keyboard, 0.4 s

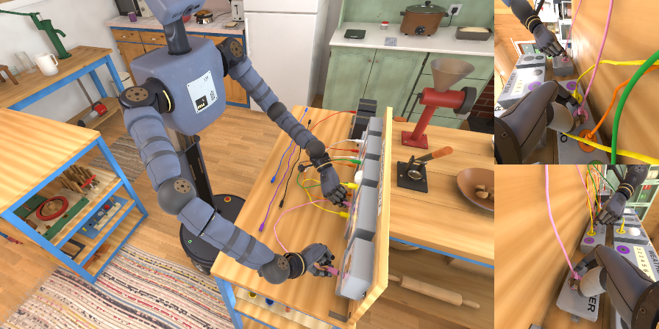R 195 778 317, 72 64 -27, 35 0 94, 2, tips 17 35 123, 16 60 125, 7 45 63, -10 43 56, -22 42 51. L 302 771 560, 71 61 -36, 40 7 91, 4, tips 17 -33 124, 17 -58 126, 7 -45 63, -10 -43 56, -22 -41 51. Base. Camera 1691, -5 70 71, 100 7 0

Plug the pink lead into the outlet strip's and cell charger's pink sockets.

R> d4 r1 s2 j1 x2 thumb -1 0 1 index 0 0 -1 L> x4
